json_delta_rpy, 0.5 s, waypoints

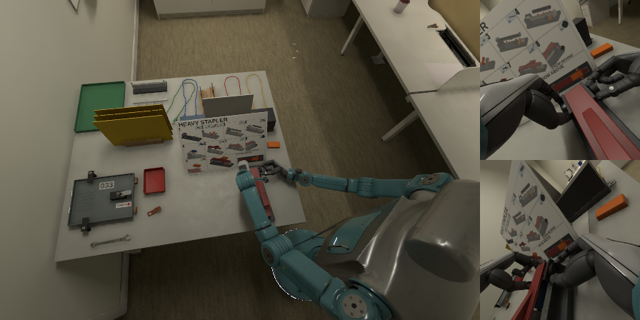R 567 -17 904, 47 88 0, 85 -45 -26, 10, tips 11 29 125, 19 63 126, 6 45 69. L 606 54 911, -8 -14 -99, -88 47 0, 8, tips 17 -30 124, 17 -63 125, 7 -45 63. Base. Camera 362 402 1966, 27 -32 -91, -69 -72 5

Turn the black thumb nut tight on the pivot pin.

{"right": {"position": {"x": -0.4, "y": -0.3, "z": 0.0}, "rotation": {"roll": 0.0, "pitch": 0.0, "yaw": 0.1}, "grip": 0.17, "thumb": {"thumb_x": 4.4, "thumb_y": -4.2, "thumb_z": -0.1}, "index": {"index_x": -2.9, "index_y": 5.1, "index_z": -0.1}, "middle": {"middle_x": 0.0, "middle_y": -0.1, "middle_z": 0.0}}, "left": {"position": {"x": -0.2, "y": -0.7, "z": 0.2}, "grip": 0.00, "thumb": {"thumb_x": 2.7, "thumb_y": -24.3, "thumb_z": -9.0}, "index": {"index_x": 2.9, "index_y": 23.5, "index_z": -9.3}, "middle": {"middle_x": 0.0, "middle_y": 0.4, "middle_z": 0.2}}, "base": {"forward": 0.0, "left": 0.2, "turn_left": 0.0}}
